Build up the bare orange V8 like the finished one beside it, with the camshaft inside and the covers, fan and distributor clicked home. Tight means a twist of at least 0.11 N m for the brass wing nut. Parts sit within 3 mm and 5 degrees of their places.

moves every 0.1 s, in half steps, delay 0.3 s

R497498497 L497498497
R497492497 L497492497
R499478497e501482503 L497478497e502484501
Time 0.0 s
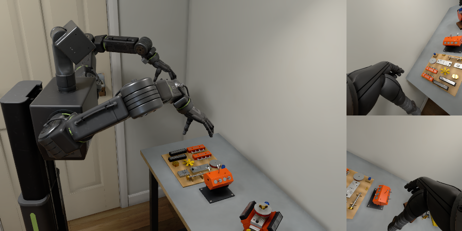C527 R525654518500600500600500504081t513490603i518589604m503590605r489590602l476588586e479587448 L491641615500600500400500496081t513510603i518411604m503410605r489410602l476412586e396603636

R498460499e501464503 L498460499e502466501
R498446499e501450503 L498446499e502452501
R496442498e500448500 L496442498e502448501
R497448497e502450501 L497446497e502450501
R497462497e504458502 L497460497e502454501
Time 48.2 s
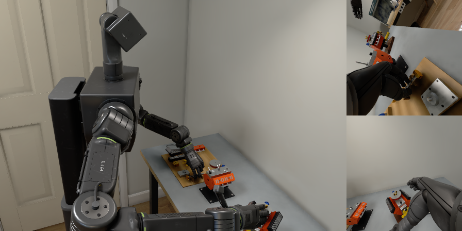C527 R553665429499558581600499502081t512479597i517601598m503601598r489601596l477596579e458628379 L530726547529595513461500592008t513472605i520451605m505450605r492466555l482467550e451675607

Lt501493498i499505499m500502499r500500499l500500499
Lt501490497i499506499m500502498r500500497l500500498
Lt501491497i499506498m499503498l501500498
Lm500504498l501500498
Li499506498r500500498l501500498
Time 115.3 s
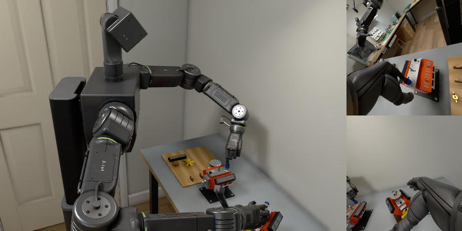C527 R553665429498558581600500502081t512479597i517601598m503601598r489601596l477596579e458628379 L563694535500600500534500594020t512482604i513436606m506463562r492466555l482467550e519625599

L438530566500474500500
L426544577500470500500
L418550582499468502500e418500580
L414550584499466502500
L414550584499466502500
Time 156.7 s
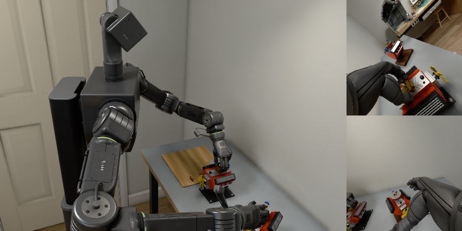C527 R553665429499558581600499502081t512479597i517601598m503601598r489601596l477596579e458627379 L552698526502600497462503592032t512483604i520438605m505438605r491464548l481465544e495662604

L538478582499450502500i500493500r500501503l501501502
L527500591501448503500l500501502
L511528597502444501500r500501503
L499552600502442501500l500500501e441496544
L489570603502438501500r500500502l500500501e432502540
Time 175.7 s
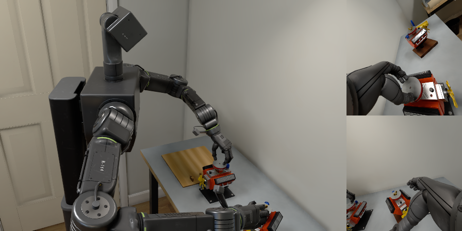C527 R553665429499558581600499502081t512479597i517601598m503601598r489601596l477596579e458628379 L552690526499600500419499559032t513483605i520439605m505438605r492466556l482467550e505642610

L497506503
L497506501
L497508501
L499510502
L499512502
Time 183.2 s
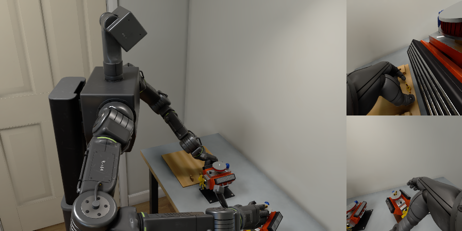C527 R553665429499558581600499502081t512479597i517601598m503601598r489601596l477596579e458627379 L549727551517596477420500441024t513486605i513435605m505463563r492466556l482467550e485664609

Lt500495500i500504500m500501500r499500500l501500500
Lt500500501i500500501m500500501r500500501l500500501
Lt500498500i500502500
Lt501493499i501508499m500500498r500500498l500500498
Lt501491498i501510498m500500497
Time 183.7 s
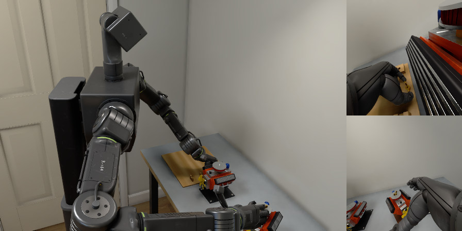C527 R553665429499558581600499502081t512479597i517601598m503601598r489601596l477596579e458627379 L550728551517596477419500441016t513480604i513440605m505464562r491466555l482467550e485665609

hold
Lt500491498m500500497r500500498l501500498
Lr500500498
L497496501m500500497r500500498l501499498
L497482501r500500498l500500498
L497466501
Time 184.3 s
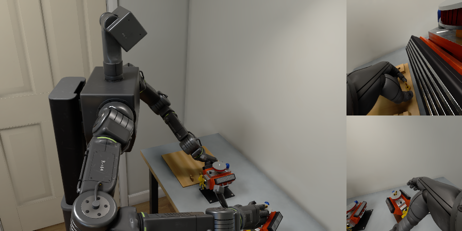C527 R553665429499558581600499502081t512479597i517601598m503601598r489601596l477596579e458627379 L549728551517596477419500441013t513479604i513442605m505464559r492466553l482467548e485665609

L499454502m500500498r500500498l500500498
L499452502e510480513
L499466502
Lt502492498m500499498r500499498l500499499
hold
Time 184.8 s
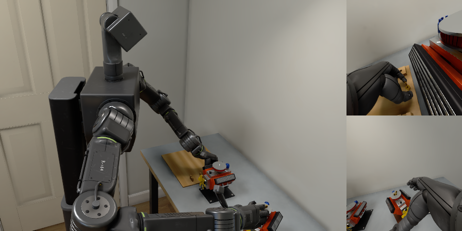C527 R553665429499558581600499502081t512479597i517601598m503601598r489601596l477596579e458627379 L549723551517596477419500441013t512478604i513442605m505464556r492467550l482467545e485663610

hold
L497482501500502500500
L498464499500508500500
L499446497500526500500
L501438494500544500500
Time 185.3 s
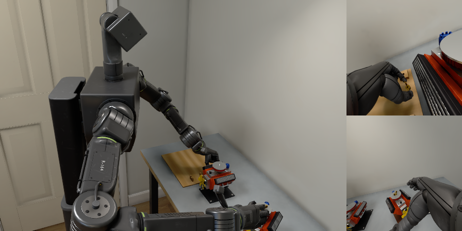C527 R553665429499558581600499502081t512479597i517601598m503601598r489601596l477596579e458627379 L549719551517596477419500441013t513478604i513442605m505463553r492466548l482466543e486661612

L501438492500560500500
L502440490500566500500t500492498i501508498r500499499l500499499
L501444487500568500500
L503446484498568499500e507440529
L503448479498568499500
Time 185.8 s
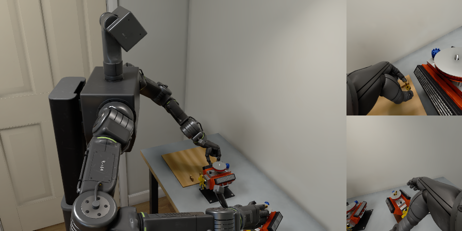C527 R553665429499558581600499502081t512479597i517601598m503601598r489601596l477596579e458627379 L550709550511596475408500460013t514478604i513442605m505463553r492466548l482466543e486655617

L504452476497568501500
L505456469499568502500
L506460463499568502500
L506462457500568500500
L505466454498568499500
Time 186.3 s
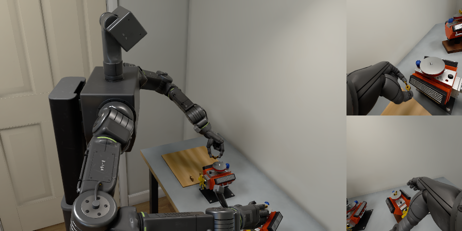C527 R553665429499558581600499502081t512479597i517601598m503601598r489601596l477596579e458627379 L550697546497596473401500511013t513479604i513442605m505463553r492465547l482465542e487642623

L506468452497568501500
L504472451497568501500
L505472450500568500500
L502476451500566500500
L502486457498556499500
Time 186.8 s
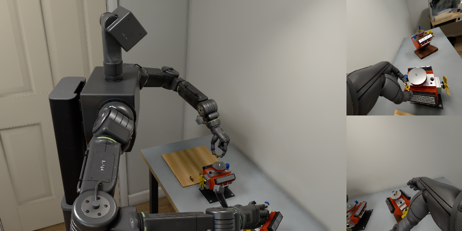C527 R553665429499558581600499502081t512479597i517601598m503601598r489601596l477596579e458627379 L551690536483596478419499559013t513479604i513442605m505463553r492465547l482465542e496636620

L499502467497544501500e538506460
L500516480498526499500
L499524493500512500500
L497520501
hold
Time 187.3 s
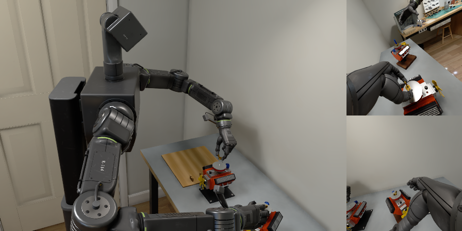C527 R553665429499558581600499502081t512479597i517601598m503601598r489601596l477596579e458627379 L552686527474596487453499588013t513479604i513442605m505463553r492465547l482465542e507636611

hold
L497500501
hold
hold
L497502501499502497500
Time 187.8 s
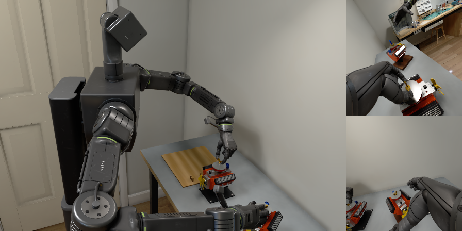C527 R553665429499558581600499502081t512479597i517601598m503601598r489601596l477596579e458627379 L552690525474596489458499591013t513479604i513442605m505463553r492465547l482465542e508637609

L497506503500504496500
L497510503
L498512504
L499512502
L499512502t499492498r499499500
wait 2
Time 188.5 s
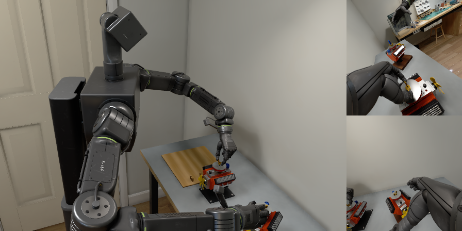C527 R553665429499558581600499502081t512479597i517601598m503601598r489601596l477596579e458627379 L552691526475596489459500591013t513479604i513442605m505463553r492465547l482465542e508638609

hold
Lt500496499i500504499
Lt501500500i500500501
L497502501501500498500t500501500i500499500
L497502501502500496500t500502500i500498500
L496500500507500485500i500498499
L494498499512500473500t500503500i500497500
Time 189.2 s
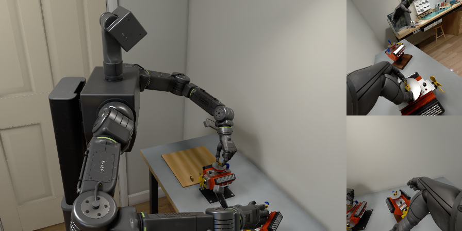C527 R553665429499558581600499502081t512479597i517601598m503601598r489601596l477596579e458627379 L552693526475596489459500591015t513480604i513442605m505463553r491464547l482465542e508639608

L492496499516500463500t500506500i500494500m500501503r500502502l500501503
L488496497515500461500t500506500m500500505r501502503
L482496496510500472500i500496500m500500505r500501505l501502505
L473498497i500498500m500500505r500500504l500501502
L468500508m500500505r500500502
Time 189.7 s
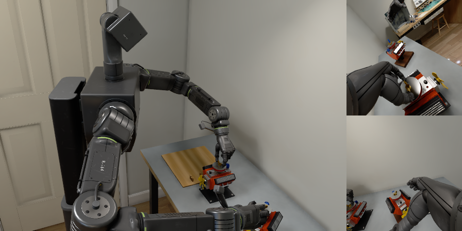C527 R553665429499558581600499502081t512479597i517601598m503601598r489601596l477596579e458627379 L552693525491600497459500591022t513484604i513437605m505463554r491465548l481465544e507638610

L467500520i500499500r500500502l500500501
L475500532m500500502
L485498535r500500502
L493498534500498500500r500500502l501500501
L501498531500494500500l501500501
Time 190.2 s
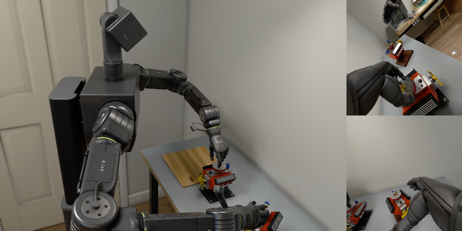C527 R553665429499558581600499502081t512479597i517601598m503601598r489601596l477596579e458627379 L547693527501600500459500591026t513487604i513434605m505463562r492466553l481467547e504637613

L510500526500494500500l500500501
L517500521500492500500l500500501
L524500511500492500500l500500501e509492495
L527500499500492500500
L526500490500492500500i498499500
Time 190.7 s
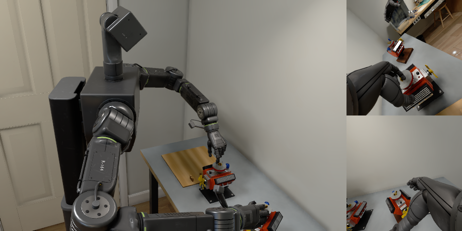C527 R553665429499558581600499502081t512479597i517601598m503601598r489601596l477596579e458627379 L547693533501600500457500590027t513488604i514433605m505463562r492466555l482467549e500636618

L520500480500492500500
L508500473500492500500i497494501
L496500470500494500500
L481500474500494500500i499495500
L473500481500492500500i500497500
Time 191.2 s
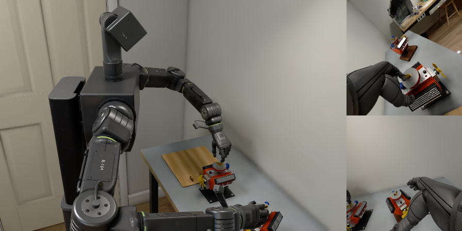C527 R553665429499558581600499502081t512479597i517601598m503601598r489601596l477596579e458627379 L552693532501600500452500588025t513488604i513437605m505463562r492466555l482467550e502635616

L468498492500492500500
L468498503500492500500i501500500
L472498514500494500500i502502500
L479500522500494500500i502505500
L490500528500494500500i502506500
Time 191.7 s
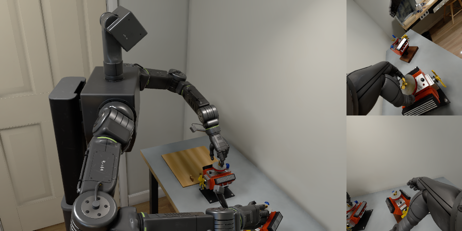C527 R553665429499558581600499502081t512479597i517601598m503601598r489601596l477596579e458627379 L548693528500600500447500585029t513488604i511428605m505463562r492466555l482467550e503637614

L500500530500494500500i501506500
L510498526500492500500i500506500
L520498520500492500500i499506499
L528500510501492498500i499505499
L529500500500492500500i498502499
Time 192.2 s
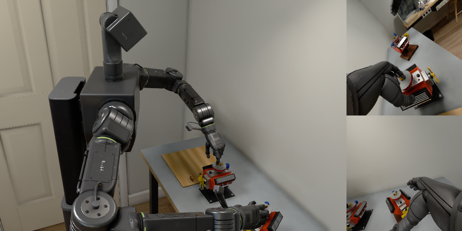C527 R553665429499558581600499502081t512479597i517601598m503601598r489601596l477596579e458627379 L545693532500600500443500582028t513488604i514431606m505463562r492466555l482467550e499637617

L523500488500492500500i498499500
L516500479500492500500i497496501
L506500472500492500500i498494501
L495500472501492498500i499494501
L483498475501492498500i500495500
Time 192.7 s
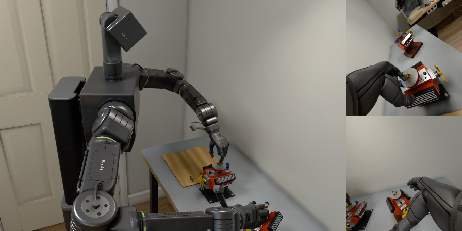C527 R553665429499558581600499502081t512479597i517601598m503601598r489601596l477596579e458627379 L550693533500600500439500579024t513488604i514439604m505463562r492466555l482467550e500637616

L473498481500494500500i500496500
L468498492500494500500
L467500505500494500500
L473500516498492499500i501502500
L480500524500492500500i501502500
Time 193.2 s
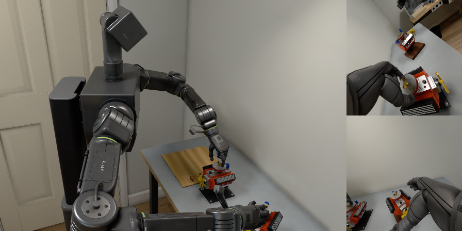C527 R553665429499558581600499502081t512479597i517601598m503601598r489601596l477596579e458627379 L548693527500600500434500575028t513487604i511430605m505463562r492466555l482467550e503640613

L492500527500492500500i501502500e486490518
L501500527500494500500
L514500524500494500500
L522500519500494500500
L527500508500492500500
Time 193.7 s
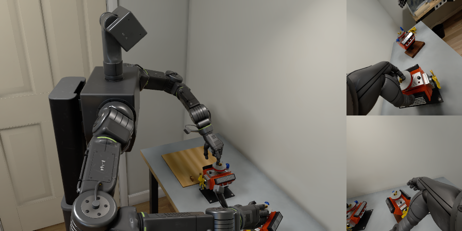C527 R553665429499558581600499502081t512479597i517601598m503601598r489601596l477596579e458627379 L544693530501600500430500571027t513488604i513432605m505463562r492466555l482467550e499640616

L528500497500492500500i498498500
L524500486500492500500
L517500477500492500500i498494500
L504500471500492500500i498493500
L491500472501492498500
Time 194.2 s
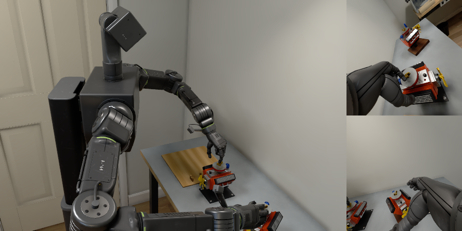C527 R552665429499558581600499502081t512479597i517601598m503601598r489601596l477596579e458627379 L548693532500600500426500568025t513488604i513438605m505463562r492466555l482467550e499639616

L477498477501492498500
L472498483500494500500i501499500
L469498495500494500500
L472498505500494500500i502502500
L477500507i502504500
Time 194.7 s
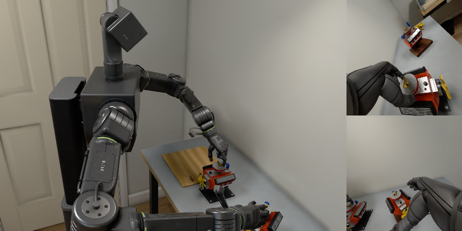C527 R553665429499558581600499502081t512479597i517601598m503601598r489601596l477596579e458627379 L548693527501600501422500563029t513488604i511430605m505463562r492466555l482467550e503642612

hold
Li501505500
Li501505500
Li501506500
Li500505500
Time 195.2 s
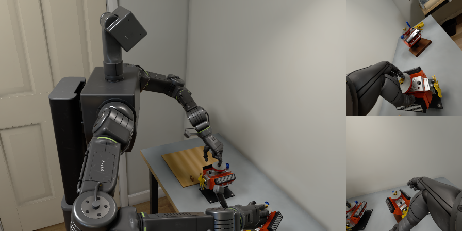C527 R553665429499558581600499502081t512479597i517601598m503601598r489601596l477596579e458627379 L544693527501600501420500560029t513488604i513430605m505463562r492466555l482467550e501644613

L498498504i500505500
L495498511500498500500
L491498520500494500500
L494500528500492500500
L502500529500492500500
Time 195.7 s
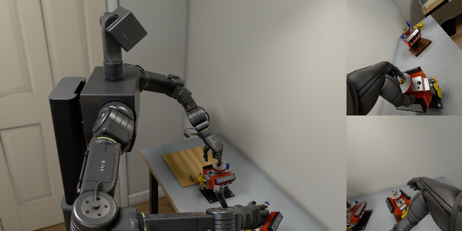C527 R553665429499558581600499502081t512479597i517601598m503601598r489601596l477596579e458627379 L544693527500600501420500561027t513488604i513434605m505463562r492466555l482467550e501644613

L513500525500494500500i499503500
L520500518500494500500i499502500
L525500507500492500500i498500500
L527500494500492500500i499497500
L521500483500492500500i499495500
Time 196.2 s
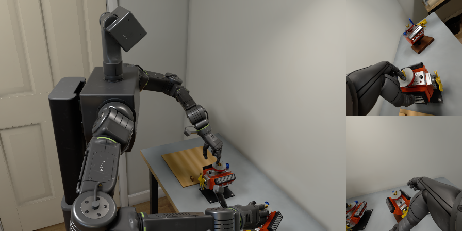C527 R552665429499558581600499502081t512479597i517601598m503601598r489601596l477596579e458627379 L545693531500600501418500557025t513488604i514437605m505463562r492466555l482467550e499643615

L513500475500492500500i499494500e524506476
L501498472501492498500i499494500
L491498472499492497500i499495500
L479498478498494499500i500496500
L472498485500494500500
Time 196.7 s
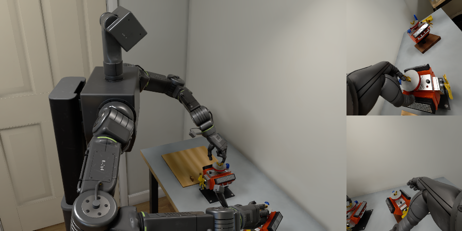C527 R553665429499558581600499502081t512479597i517601598m503601598r489601596l477596579e458627379 L549693529500600501414500552025t513487604i512436605m505463562r492466555l482467550e502644612

L469500495500494500500i501499500
L469500506500494500500
L475500517500494500500i502503500
L482500525500494500500i502504500
L494500528500494500500i501506500
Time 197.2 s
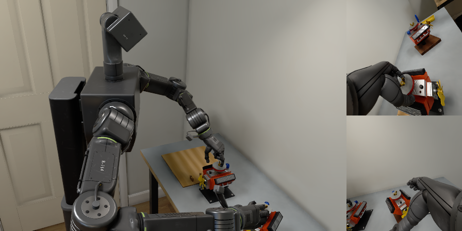C527 R553665429499558581600499502081t512479597i517601598m503601598r489601596l477596579e458628379 L545693525501600501412500547029t513488604i511429605m505463562r492466555l482467550e503646609

L504500526i500506500
L512500523i499506500
L517500521500500500500i499504500
L519500515500514500500i498502500
L518500513500530500500i498499500
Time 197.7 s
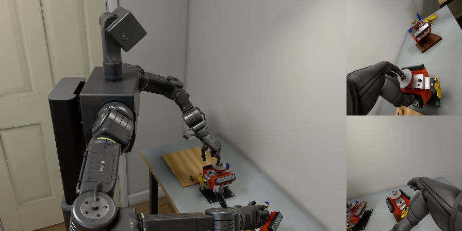C527 R552665428499558582600499502081t512479597i517601598m503601598r489601596l477596579e458627379 L543693529501600500410500544028t513488604i515432605m505463562r492466555l482467550e500646612

L517500512500540500500
L517500510500544500500i497495500
L518500508500546500500i497494500e506468511
L519500506500548500500i497493500e513464506
L518500504500548500500i498492500e515468500
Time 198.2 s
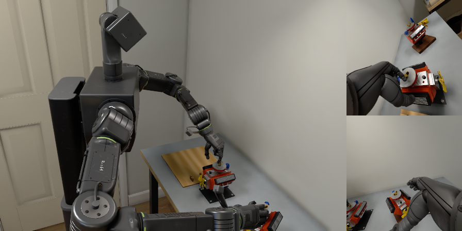C527 R552665429499558581600499502081t512479597i517601598m503601598r489601596l477596579e458627379 L546693532500600500419500559024t513488604i514439605m505463562r492466555l482467550e499643615

L517498501500548500500i498492500
L515498500498548499500i499492500
L512498497498548499500i499493500
L511498496498546499500i500494500
L510498493500546500500
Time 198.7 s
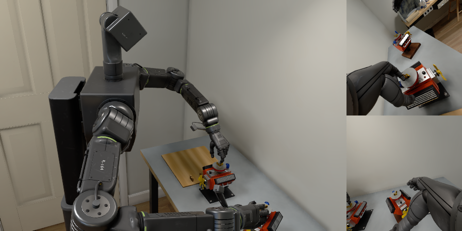C527 R553665429499558581600499502081t512479597i517601598m503601598r489601596l477596579e458627379 L550694533500600501446500584026t513487604i511434605m505463562r492466555l482467550e501636616

L508498492500548500500
L508498492500548500500i501498500
L508498492500548500500i502499501
L505498494500548500500
L503498493500548500500i502499500
